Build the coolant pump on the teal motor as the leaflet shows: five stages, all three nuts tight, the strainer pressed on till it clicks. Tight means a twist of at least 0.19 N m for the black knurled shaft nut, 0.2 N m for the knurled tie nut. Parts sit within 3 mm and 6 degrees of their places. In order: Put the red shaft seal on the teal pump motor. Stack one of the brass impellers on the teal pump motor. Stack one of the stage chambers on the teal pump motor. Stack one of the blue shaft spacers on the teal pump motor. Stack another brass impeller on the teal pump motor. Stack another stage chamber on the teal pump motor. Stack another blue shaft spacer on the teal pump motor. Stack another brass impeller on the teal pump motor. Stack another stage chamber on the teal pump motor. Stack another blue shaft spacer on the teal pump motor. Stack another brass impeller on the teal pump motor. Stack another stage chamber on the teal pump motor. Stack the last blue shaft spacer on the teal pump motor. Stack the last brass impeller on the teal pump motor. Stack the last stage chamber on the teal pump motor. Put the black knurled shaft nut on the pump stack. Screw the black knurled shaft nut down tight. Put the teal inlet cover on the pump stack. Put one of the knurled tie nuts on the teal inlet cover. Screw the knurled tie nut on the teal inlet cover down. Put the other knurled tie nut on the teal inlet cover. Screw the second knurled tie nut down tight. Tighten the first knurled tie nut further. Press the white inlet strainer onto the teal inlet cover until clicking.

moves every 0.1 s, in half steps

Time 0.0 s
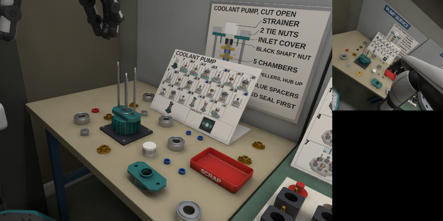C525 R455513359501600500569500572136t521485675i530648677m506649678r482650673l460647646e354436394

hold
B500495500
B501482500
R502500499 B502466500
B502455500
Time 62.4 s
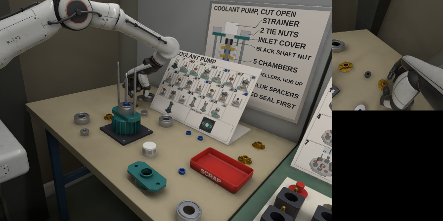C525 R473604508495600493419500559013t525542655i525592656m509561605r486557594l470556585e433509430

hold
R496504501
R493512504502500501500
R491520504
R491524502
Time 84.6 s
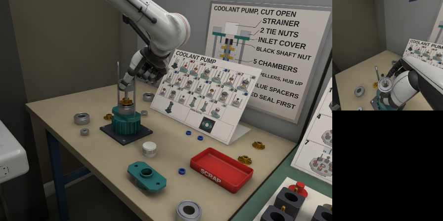C525 R473566447443581515526500597033t521529676i522604678m509564589r486561580l469559572e415470385

R499566498501500498500
R499548498
R498528499
R498516499
Rt502515497
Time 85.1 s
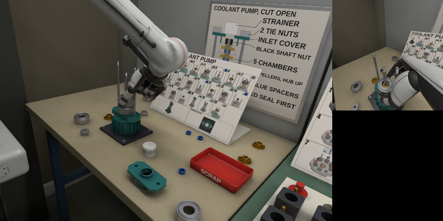C525 R473579447443581515526500597033t521529676i522604678m509564589r486561580l469559572e421473386

R499500498
hold
hold
R498498499t502511498i501489498
Rt500504500i500496500
Rt500499500i500501500
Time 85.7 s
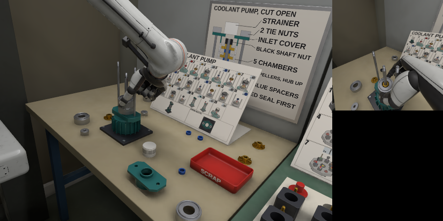C525 R473579447444581515526500597034t522528676i522604678m509564589r486561580l469559572e421473386

Rt500499500i500501500
Rt500499500i500502500
Rt500498500i500502500
Rt500494500i500506500m500499503r500499502l500499502
Rt500493500i500506500m500499508r500500505
Rt500495500m500497510r500499506l501497507
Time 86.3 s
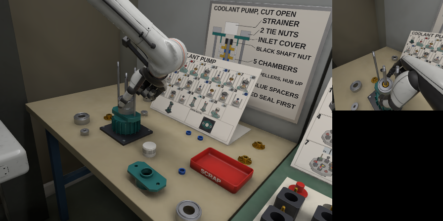C525 R473579447444581515526500597045t521521677i522612678m509562595r486561583l469558575e421473386

Ri500502500m500499510r500495506l501499504
Rm500500507r500496506l502497505
Rm500501505r500499507l501498504
R498496499l501498504
R498484499r500500503l500500502
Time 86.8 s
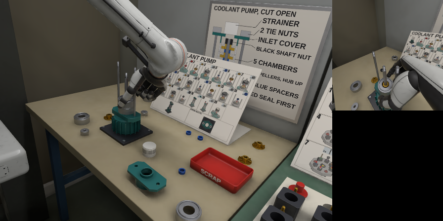C525 R473579447444581515526500597046t521520677i521613678m509562605r486557593l470554583e421473386

R498464499r500500501l500501502
R498436499
R498414499
R498402499
R498406499
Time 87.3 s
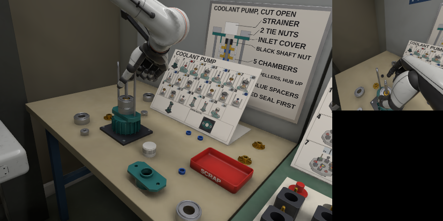C525 R473559447444582515526499597047t521520677i521613678m509562605r486557594l470555584e413468384

R498428499
R498454499
R498478499
hold
hold
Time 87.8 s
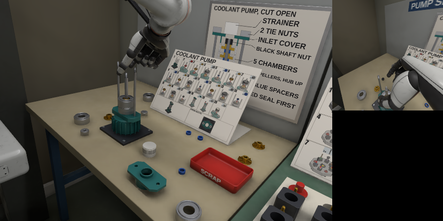C525 R472550447444581515526500597047t521520677i521613678m509562605r486557594l470555584e409467383

hold
Rt500499500i500502500
Rt500492502i499511502
Rt500479501i499523501
Rt500473499i500524499
Rt501477498i501521497
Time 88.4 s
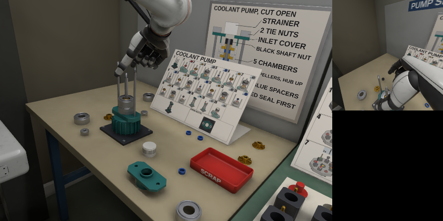C525 R472550447444581515526500597078t521499678i521636679m509562605r486557594l470555584e409467384

Rt500485497i501513497
hold
hold
Rt500499500
hold
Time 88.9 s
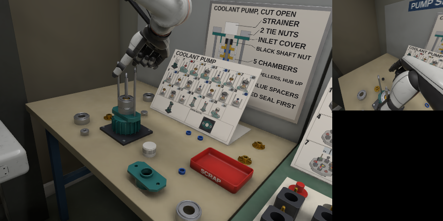C525 R472550447444581515526500597098t521484675i522645677m509562605r486557594l470555584e409467384

R501496498t500508502i500498501
R501484498t500514502i500493501
R499470498t500513501i500489500
R506464485500504500500t500511500i500489500
R518466470500510500500t500510499i500490499
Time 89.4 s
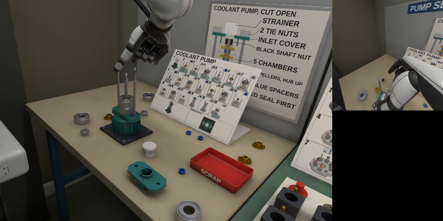C525 R473545446444581516527500596076t521500677i522632678m509562605r486557594l470555584e408466383

R532482449500520500500t500511500i500489500
R545502431500526500500t500511500i500488500
R556522428502528501500t500512500i500487499
R563534436500530500500t500510499i500488493
R557538457500530500500t500508495i500488485
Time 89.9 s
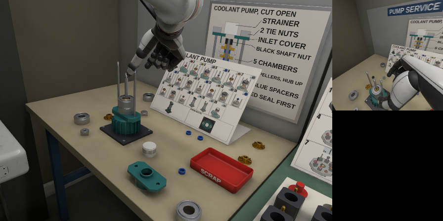C525 R487547430449581529549499587047t521518676i522611675m509562605r486557594l470555584e409467377

R547536479498528499500t500508489i501488481
R550546499499530498500t501509483i502490487
R558556509499534498500t500504491i502490494
R564564515499536498500t501505490
R568570518499538498500t502509494i501495500
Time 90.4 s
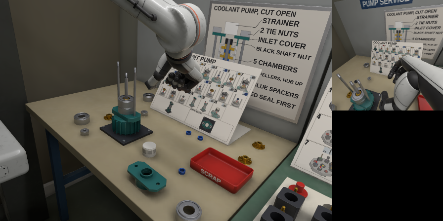C525 R503560430459580543572500570027t522530660i524594656m509562605r486557594l470555584e415469376

R567570520499538496500t502511495
R567568522499538496500t500504500i500499500
R569568522499538496500t499496501i500497499r500500499
R569570522499538496500t500499499i500499500r499500500
R567570522499538496500
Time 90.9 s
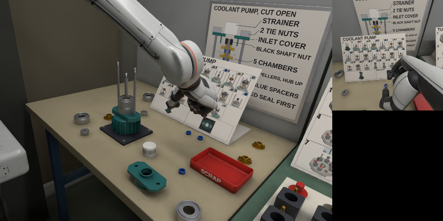C525 R524580436475580554591501542019t523536656i525590656m509562605r486557593l470555584e425475379

R565568521499538496500t501506498i500497499m500500499r500500499l500500499
R553556518499536496500t501505500i500501500m500500501r501500500l500500501
R540548515499532496500
R528552512499522496500r500500501l501500501
R518560509
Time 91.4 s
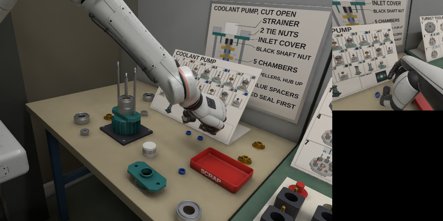C525 R539596440491580559599500516013t525542655i525591656m509562606r486557594l470555585e433482383

R511554507
R503540503
R498520501
R498506501
hold
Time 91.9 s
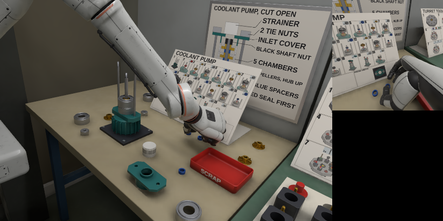C525 R541605441492580559599499515013t525542655i525592656m509562606r486557594l470555585e438487384

hold
R500504500
R504512499498502499500
R506522500
R504524501
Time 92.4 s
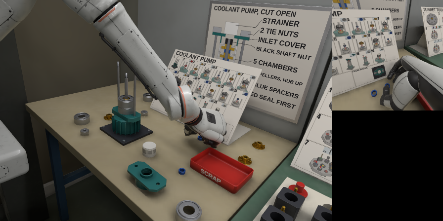C525 R542608441493581558599499514013t525542655i525592656m509562606r486557594l470555585e440489385

R502522501
R500516500
hold
R498500499
hold
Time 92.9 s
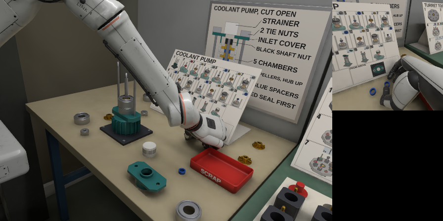C525 R542612441493581558599499514013t525542655i525592656m509562606r486557594l470555585e442491385

hold
Rt500505500i500495500
hold
Ri501495500
Rt500502500i501495500
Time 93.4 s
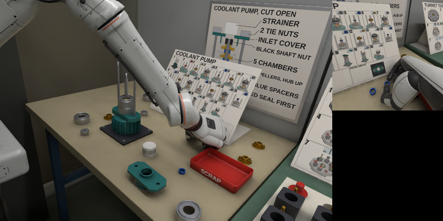C525 R542612441493581558599499514006t525547655i525586657m509562606r486557594l470555585e442491385

Ri501495500
Rt500502500i500495500
Rt500499500i500499500
Rt500502498i500498498m500500498r500500499l500500499
Rt500504497i500496497m500499495r500500496l500500496
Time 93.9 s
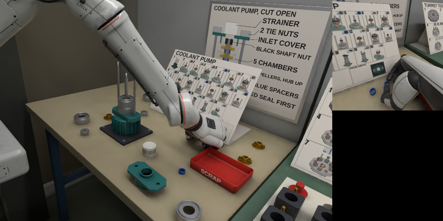C525 R542612441493581558599499514004t525547654i526583656m509562604r486557593l470555584e442491385

Rt501505497i501495497l501500496
Ri501495498m500500495r500500496l501501496
Rt501506498i501494498m500500495r500500496l501501496
Rt500504499i500496499m500500496r500500496
Rt500503499i500497499m500500496r500501496l500501497
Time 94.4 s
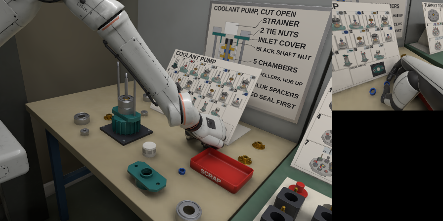C525 R542612441493581558599499514004t524547655i526582657m509561596r486557586l470557578e442491385

Rm500501497l500501497
R498490499r499502498
R498474499r499502499
R498458499
R496446499
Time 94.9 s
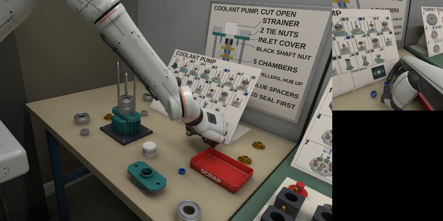C525 R542606441493581558599499513004t524547655i526582657m509562594r486559584l470558575e440488385

R494438500m500500501l500500501
R489438501t500504499m500501500
R479442503500492500500i501496498m500501498r500501498l500501499
R468448504500482500500t501505498m500501497r500501497l501501498
R453444504500472500500t501506498i501495498m500501497r500501497l501501497
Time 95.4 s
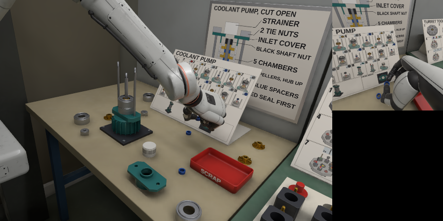C525 R536591442489581557598498521004t524547655i526582657m510564592r486560582l469559574e431480384

R439436504499466502500t501506497i501494497m500500497r500501498l500501498
R430428506499462502500r500501498
R426426507499460502500t501507497m500500499
R423426509501460502500
R425426509501462502500
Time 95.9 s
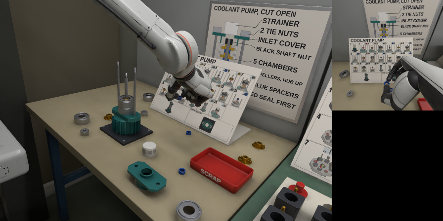C525 R516572443471582550585498552004t524547655i526582657m510564589r486561580l469559573e421473381

R425426509501460504500
R425426509501460504500
R425426509501460504500
R423424510501460504500
R425424511499460502500
